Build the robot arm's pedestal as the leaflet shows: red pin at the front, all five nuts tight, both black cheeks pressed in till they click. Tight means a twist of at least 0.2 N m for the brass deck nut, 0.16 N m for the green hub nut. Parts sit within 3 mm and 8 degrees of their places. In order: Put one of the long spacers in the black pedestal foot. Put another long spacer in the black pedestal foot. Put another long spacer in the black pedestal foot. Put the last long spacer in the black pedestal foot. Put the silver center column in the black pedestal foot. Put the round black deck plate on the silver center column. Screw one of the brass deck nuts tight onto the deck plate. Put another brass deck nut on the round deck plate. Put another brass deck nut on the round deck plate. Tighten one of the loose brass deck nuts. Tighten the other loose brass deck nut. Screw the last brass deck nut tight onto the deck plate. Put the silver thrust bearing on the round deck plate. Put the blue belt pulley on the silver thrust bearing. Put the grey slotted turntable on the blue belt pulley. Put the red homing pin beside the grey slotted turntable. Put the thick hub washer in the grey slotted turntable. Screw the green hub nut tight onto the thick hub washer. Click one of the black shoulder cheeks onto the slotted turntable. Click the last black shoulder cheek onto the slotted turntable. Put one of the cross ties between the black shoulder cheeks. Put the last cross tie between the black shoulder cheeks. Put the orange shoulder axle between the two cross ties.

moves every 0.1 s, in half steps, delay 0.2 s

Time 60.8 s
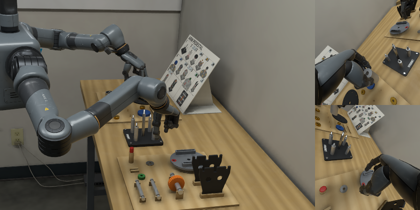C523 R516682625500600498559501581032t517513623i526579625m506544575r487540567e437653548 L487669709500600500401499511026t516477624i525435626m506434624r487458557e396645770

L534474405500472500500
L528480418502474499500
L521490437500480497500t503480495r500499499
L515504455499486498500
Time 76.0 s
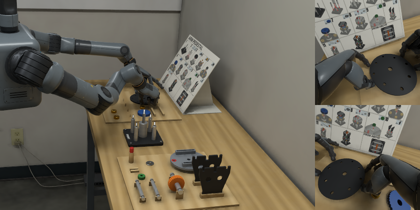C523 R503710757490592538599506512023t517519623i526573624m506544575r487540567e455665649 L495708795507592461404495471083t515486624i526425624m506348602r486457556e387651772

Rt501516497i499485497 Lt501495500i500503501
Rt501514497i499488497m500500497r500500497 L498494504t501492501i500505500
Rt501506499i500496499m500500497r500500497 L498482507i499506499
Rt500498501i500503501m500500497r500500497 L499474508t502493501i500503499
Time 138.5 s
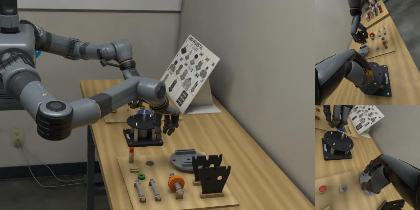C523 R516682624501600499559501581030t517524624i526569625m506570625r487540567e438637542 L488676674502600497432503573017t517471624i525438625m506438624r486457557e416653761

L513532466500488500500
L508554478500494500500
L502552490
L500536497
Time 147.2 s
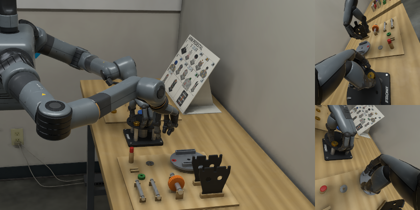C523 R516682624501600499559500581030t517524624i526569625m506570625r487540567e438637542 L495692665500600501425499566037t518483624i526430625m506430625r487460567e422659751

L512498449t502490499
L482498453t504491499
L457498473t503497500e494506502
L454498507t502502500e480504524
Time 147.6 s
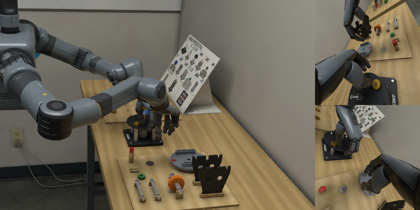C523 R516682624501600499559501581030t517524624i526569625m506570625r487540567e438637542 L500692658500600501425499566028t515474623i526430625m506430625r487460567e427659745

L468498534t501504501e474500534
L490500542
L510500538t499503501
L524502529t497503500
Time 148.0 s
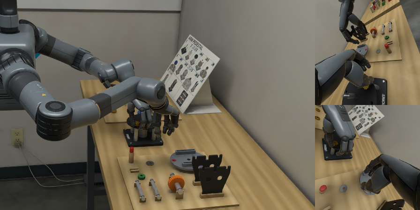C523 R516682624501600499559501581030t517524624i526569625m506570625r487540567e438637542 L491691660500600500425500566027t518473623i526430625m506430625r487460567e423659751

L535502521t495501500
L539502504t494497499
L536500484t496493499
L525498461t498491499
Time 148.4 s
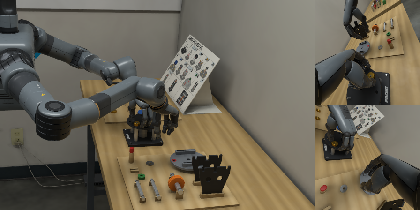C523 R516682624501600499559501581030t517524624i526569625m506570625r487540567e438637542 L496692665500600501425499566037t517483624i526430625m506430625r487460567e423658751

L511498447t501491499
L483498454t503494499
L459498474t503499500
L455498508t502502500
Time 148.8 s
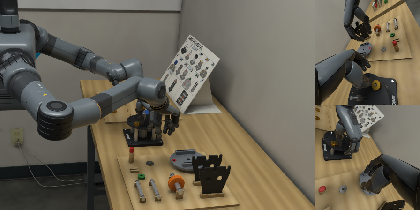C523 R516682624501600499559501581030t517524624i526569625m506570625r487540567e438637542 L500692658500600501425499566029t514475623i526430625m506430625r487460567e428658745

L467500535t502503501
L490500542
L510502538
L524502529t497503500
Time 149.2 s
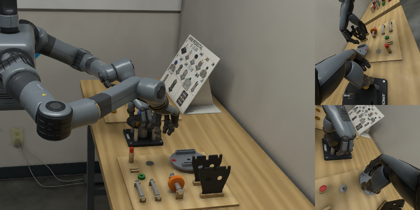C523 R516682624501600499559501581030t517524624i526569625m506570625r487540567e438637542 L491691660500600500425500566027t519474623i526430625m506430625r487460567e423660750

L535502521t494501500
L539502504t494497499
L536500484t495492499
L525498464t499491499
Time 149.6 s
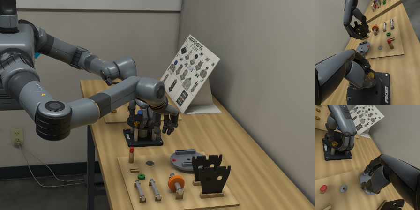C523 R515682624501600499559500581030t517524624i526569625m506570625r487540567e438637542 L495691665500600501425499566037t519484624i526430625m506430625r487460567e423659751

L511498450t501490499
L483498457t503495499
L457498473t504498500
L454500507t503502500
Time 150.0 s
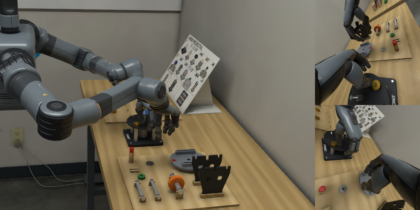C523 R516682624501600499559501581030t517524624i526569625m506570625r487540567e438637542 L500691658500600501425499566029t514475623i526430625m506430625r487460567e428659745

L468500534
L490500542e478492533
L510500538
L526500528t497502501
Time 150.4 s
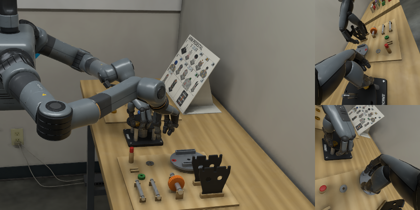C523 R516682624501600499559501581030t517524624i526569625m506570625r487540567e438637542 L491691660500600500425500566028t518475623i526430625m506430625r487460567e423660751

L534502519
L538502503t495496500
L536502484t497492499
L527500463t499490499
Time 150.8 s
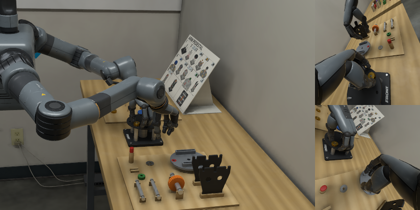C523 R516682624501600499559501581030t517524624i526569625m506570625r487540567e438637542 L496692665500600501425499566037t517484624i526430625m506430625r487460567e423658751

L515498452t501490499
L507498464t504491499
Lt503497499
Lt502502500
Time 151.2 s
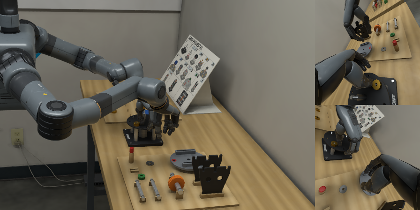C523 R516682624501600499559501581030t517524624i526569625m506570625r487540567e438637542 L500692660500600501425499566030t513476624i526430625m506430624r487460567e427658746

hold
L500500500t501503501
hold
L487498493
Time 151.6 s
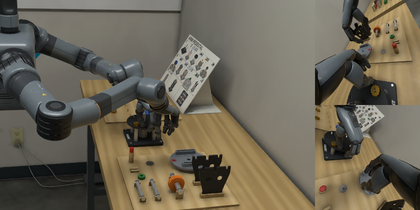C523 R516682624501600499559501581030t517524624i526569625m506570625r487540567e438637542 L501692658500600501425500566029t516475623i526430625m506430624r487460567e428658745

L465498485498500501500
L452500495
L458500521
L479498538
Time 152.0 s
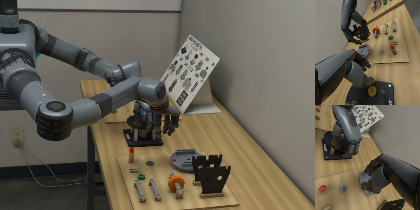C523 R516682624501600499559501581030t517524624i526569625m506570625r487540567e438637542 L496691656499600500425500566030t517476624i526430625m506430624r487460567e426660746

L500500541
L516502533
L530502524
L534502513t495498499
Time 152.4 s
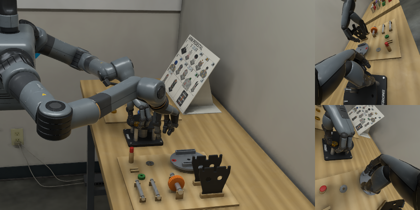C523 R516682624501600499559500581030t517524624i526569625m506570625r487540567e438637542 L492691663499600500425500566031t520477624i526430625m506430624r487460567e422659752

L527502504t496494499
L516500497t497491498
Lt500491499
L501498494t501493499
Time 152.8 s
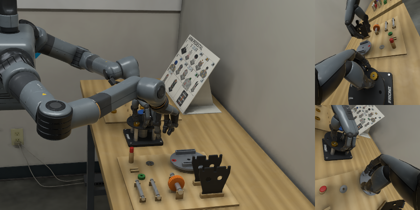C523 R516682624501600499559501581030t517524624i526569625m506570625r487540567e438637542 L497692666499600500425499566034t515480624i526430625m506430624r487460567e423658751

hold
Lt503495499
L504500502t504495499
L508500509t505496500
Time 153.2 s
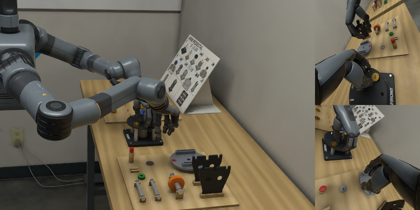C523 R516682624501600499559501581030t517524624i526569625m506570625r487540567e438637542 L498691665499600500425500566030t513476623i526430625m506430624r487460567e424658751

L492500509
L460498499t503499500
L451498491500484500500t502501500
L468500490500458500500t503502501
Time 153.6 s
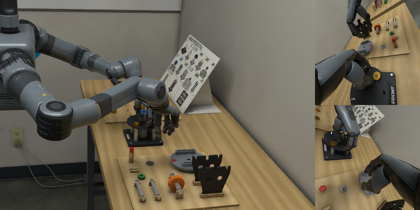C523 R516682624501600499559501581030t517524624i526569625m506570625r487540567e438637542 L497691667499600500425499566026t517472623i526430625m506430624r487460567e422659753

L489502493500438500500t503502501e501524479
L499500496500430500500t500502501e510522468
L502502499500444500500t499502500
L500504500500472497500
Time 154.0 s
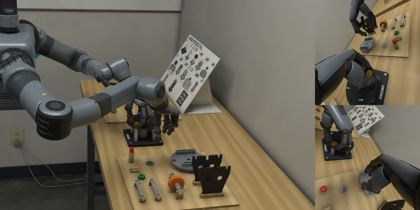C523 R516682624501600499559501581030t517524624i526569625m506570625r487540567e438637542 L491691665500600500407500538029t518475624i526430625m506430624r487460567e421664749

L498504501499492496500
hold
Lt499500500
L500502500
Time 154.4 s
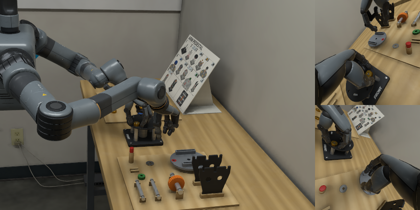C523 R516682624501600499559501581030t517524624i526569625m506570625r487540567e438637542 L491692665502600499402502519030t517476624i526430625m506430624r487460567e421666747

hold
hold
Lt500497500i500503500m500503500
Lt500495500i500505500m500505500
Li500505500
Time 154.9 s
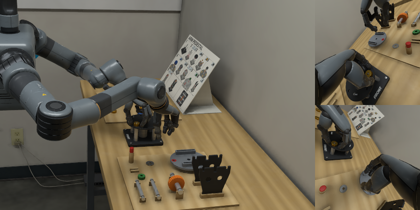C523 R516682624501600499559501581030t517524624i526569625m506570625r487540567e438637542 L491692665502600499402502519029t517476624i526430625m506430624r487460567e421666747

Lt500495500i499505500m500505500
Lt500496500i499505500m500505500
Lt500495500i499505500m500505500
Lt500500499i499506500m500500499
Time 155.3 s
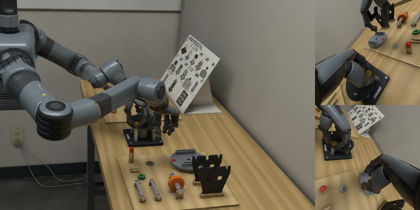C523 R516682624501600499559501581030t517524624i526569625m506570625r487540567e438637542 L491692665502600499402502519020t517472624i525437625m506436625r487460567e421665747

Lt501493498i500503499m500503499
L500504500502502499500t502481494i499508497m500508496r500500497
L500502500502506499500t503470489i499513494m500513494
L500502500500510500500t503468488i499514494m500514494r500500497
L501502502500516500500t503470488i499515494m500514494r500500497
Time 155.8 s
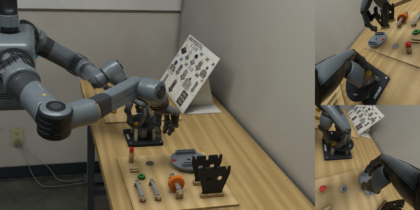C523 R516682624501600499559501581030t517524624i526569625m506570625r487540567e438637542 L491692665502600500402502521016t517471623i525439625m506438624r487460565e421665748

L501502502500522500500r500500497
L501500502500528500500r500500497
L501500502500532500500r500500497
L501500502499534498500
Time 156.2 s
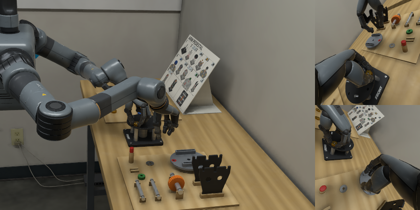C523 R516682624501600499559501581030t517524624i526569625m506570625r487540567e438637542 L491692665501600499406502533014t517469623i525439624m506438624r487460562e420664750

L501500502499536498500r500499497
L503500500500536500500
L503500500500534500500
L503500500499530498500r500499499
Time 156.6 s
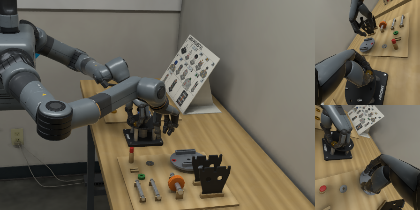C523 R516682624501600499559501581030t517524624i526569625m506570625r487540567e438637542 L491692665501600499417502556014t517469623i525439624m506438624r487459558e420660754

L503500500499528498500
L503500500500528500500
L503500500500526500500
L503500500499524498500
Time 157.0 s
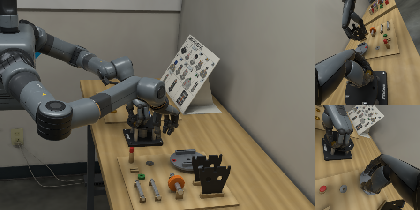C523 R516682624501600499559501581030t517524624i526569625m506570625r487540567e438637542 L491692665501600498432502573014t518469623i525439624m506438624r487458557e420657755

L503500500499524498500
L503500500500526500500
L503502500500526500500
L503500500500526500500
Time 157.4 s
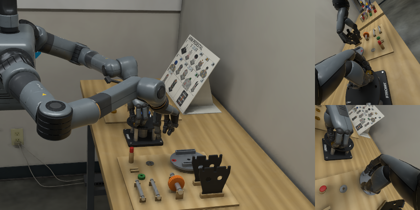C523 R516682624501600499559501581030t517524624i526569625m506570625r487540567e438637542 L491692666501600498446502584014t518469623i525439624m506438624r487458557e421655756

L503500500500524500500t500471488r500499499
L502500499499524498500
L502500499499526498500
L504502499500526500500
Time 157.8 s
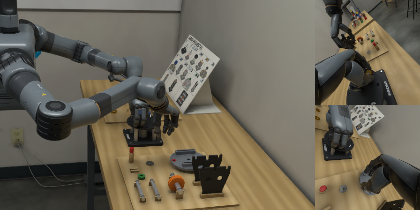C523 R516682624501600499559501581030t517524624i526569625m506570625r487540567e438637542 L491692666500600498462502592014t518469623i525439624m506438624r486457556e423653755

L503502497500526500500
L502502499500526500500
L504502499500524500500
L503502497500524500500
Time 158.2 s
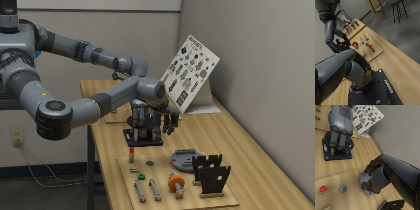C523 R516682624501600499559501581030t517524624i526569625m506570625r487540567e438637542 L490692666500600498480502598014t518469623i525439624m506438624r486457556e426652753

L502502499499524498500
L502502499499520498500
L503502497500514500500
L503502497500510500500
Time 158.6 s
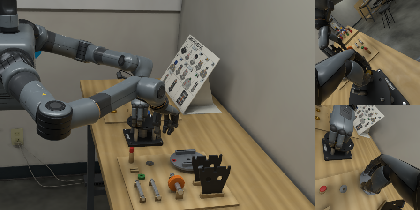C523 R516682624501600499559501581030t517524624i526569625m506570625r487540567e438637542 L491692666500600498496502600014t518469623i525439624m506439624r486457556e428651751

L502502499500510500500
L502502499500510500500t498471488
L503502497500510500500
L503502497499510498500
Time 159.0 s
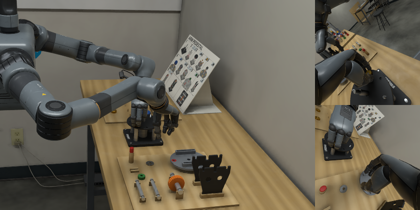C523 R516682624501600499559501581030t517524624i526569625m506570625r487540567e438637542 L491692666500600499502501600014t519469623i525439624m506439624r486457556e429651750

L502502499497510500500
L503502497498510501500
L503502497500510500500
L503502497500510500500
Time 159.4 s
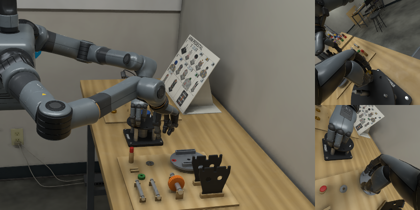C523 R516682624501600499559501581030t517524624i526569625m506570625r487540567e438637542 L490692666500600498508502600014t519469623i525439624m506439624r486457556e429651749

L503502497500510500500
L503502497499510498500t497472489
L503502497499508498500
L503502497500510500500
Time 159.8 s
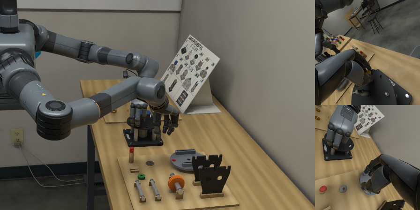C523 R516682624501600499559501581030t517524624i526569625m506570625r487540567e438637542 L491692666499600498515502599014t519469623i525439624m506439624r486457556e431650747

L503502497500510500500
L503502497500510500500
L503502497500510500500
L503502497499510498500t496471488
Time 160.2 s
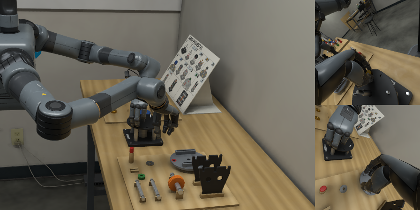C523 R516682624501600499559501581030t517524624i526569625m506570625r487540567e438637542 L491691666499600498521502598014t519469623i525439624m506439624r486457556e432650746

L503502497499510498500
L503502497500510500500
L502502496500510500500
L502502496500510500500
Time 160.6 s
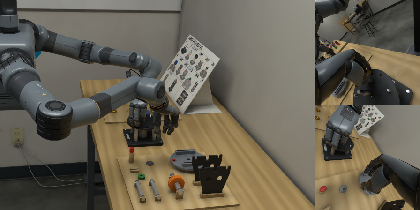C523 R516682624501600499559501581030t517524624i526569625m506570625r487540567e438637542 L491691666499600498526502597014t518469623i525439624m506439624r486457556e432650745

L502502496500510500500
hold
hold
L503502497498508501500t495472489
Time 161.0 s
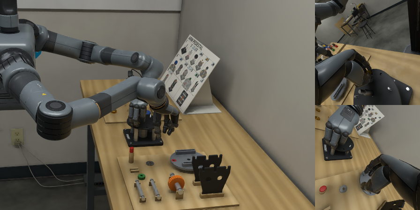C523 R516682624501600499559501581030t517524624i526569625m506570625r487540567e438637542 L491691666499600499532501595014t518469623i525439624m506438624r486457556e433649743

L503502497498512501500
L502502496499516498500e510492490
L502502496499518498500
L505502496500518500500
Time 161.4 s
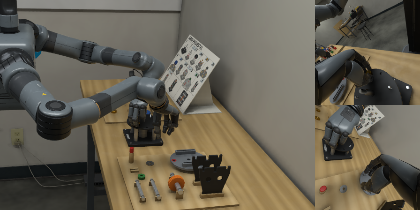C523 R516682624501600499559501581030t517524624i526569625m506570625r487540567e438637542 L490691666499600498537502593014t518469623i525439624m506438624r486457556e434649742

L505502496500516500500
L503502495500512500500t495472488i499512495
hold
hold
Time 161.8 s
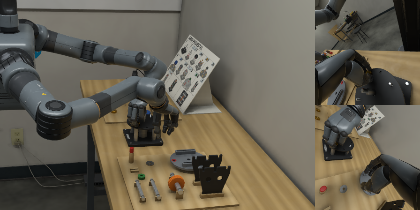C523 R516682624501600499559501581030t517524624i526569625m506570625r487540567e438637542 L490691667499600499546502589014t518469623i525440624m506438624r486457556e436648740

L502500499500500500500
hold
hold
Lt495473489m500516493
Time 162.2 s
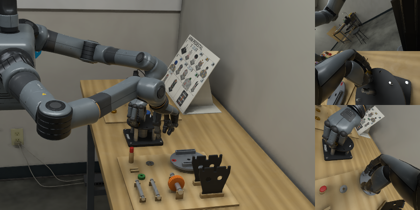C523 R516682624501600499559501581030t517524624i526569625m506570625r487540567e438637542 L490691667498600499546502589014t517469623i525441624m506437625r486457556e436648740

hold
Lt497484495i500507498m500509496
Lt500499500i500501500m500501500
L503498497t501501500i500499500m500499500
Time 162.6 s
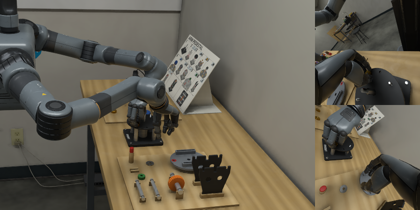C523 R516682624501600499559501581030t517524624i526569625m506570625r487540567e438637542 L490691667498600499546502589013t516469623i525441624m506437625r486457556e436648740

Lt500501500i500498500m500499500
L503490497t499501500i500498500m500498500
L503474497t499502500i500498500m500498500
L500452500500500500500t499508500i501492500m500492500r500501503
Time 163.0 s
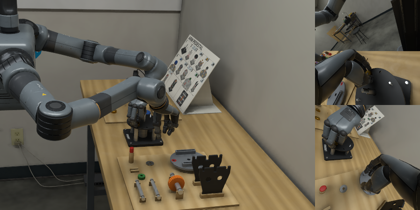C523 R516682624501600499559501581030t517524624i526569625m506570625r487540567e438637542 L490691667498600499547502588018t518471623i525438624m506435625r486457556e436647740

L496428508500496500500t500509500i501489501m500491500r500501505
L492420519500492500500r500500506
L485440533500490500500r500501505
L479472548500484500500i500498500r500501505
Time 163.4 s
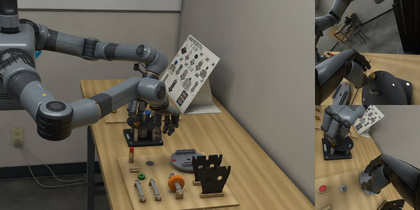C523 R516682624501600499559501581030t517524624i526569625m506570625r487540567e438637542 L490679667499600499545502589034t517479624i526429625m506427625r487458560e436643743

L473506565498478501500m500500499e449504567
L468528578498472501500r500501503
L464536586498470501500
L461538588498468501500
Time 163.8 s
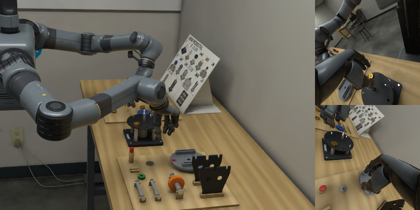C523 R516682624501600499559501581030t517524624i526569625m506570625r487540567e438637542 L486675679499600498532502595038t517481623i526426625m506426625r487459565e426643757

L459540590500468500500
L459540590500468500500
L461540591500468500500e402486551
L461540591498468501500e406476543
